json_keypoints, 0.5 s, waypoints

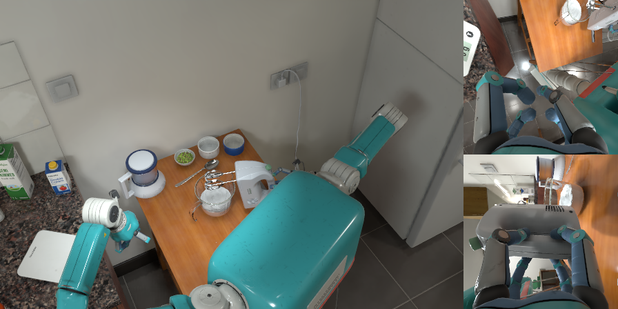R 274 -296 148, 69 72 -7, -54 45 -72, 44, tips 0 -30 123, 28 0 121, 0 27 121, -28 0 122. L 367 226 381, 4 -35 -94, 15 -92 35, 6, tips 0 0 123, 19 0 91, 0 -19 91, -19 0 91. Base. Camera -345 597 1561, 44 -49 -75, -77 -64 -3
{"right": {"points": [191.7, -382.3, 156.4, 291.5, -310.0, 171.1, 257.4, -281.6, 125.6], "thumb": [0.0, -30.3, 122.9], "index": [28.4, 0.0, 121.1], "middle": [0.0, 26.7, 121.3], "ring": [-27.6, 0.0, 121.9]}, "left": {"points": [361.3, 267.6, 493.1, 368.5, 213.9, 385.3, 364.7, 237.7, 376.3], "thumb": [0.0, -0.3, 123.2], "index": [19.3, 0.0, 90.9], "middle": [0.0, -19.4, 90.9], "ring": [-19.2, 0.0, 90.6]}, "base": [0.0, 0.0, 0.000]}

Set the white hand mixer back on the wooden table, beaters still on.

{"right": {"points": [146.9, -313.0, 116.8, 256.4, -262.9, 138.5, 238.8, -233.0, 104.6], "thumb": [-1.0, -8.1, 113.6], "index": [-7.6, 8.0, 100.1], "middle": [-7.0, -12.1, 95.9], "ring": [12.2, 9.5, 93.3]}, "left": {"points": [360.6, 268.0, 492.7, 367.8, 214.3, 384.9, 364.0, 238.0, 375.9], "thumb": [0.0, 0.5, 123.5], "index": [19.2, 0.0, 91.2], "middle": [0.0, -19.3, 90.8], "ring": [-19.3, 0.0, 90.5]}}
